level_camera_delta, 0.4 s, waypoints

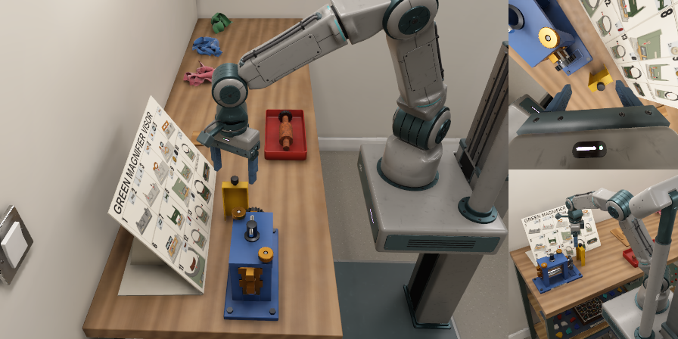R -56 639 749, 0 100 0, -87 0 50, 84. Base. Camera 1684, -1 65 76, 100 2 0

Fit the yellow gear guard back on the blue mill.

R497512525500446500500 B500500500
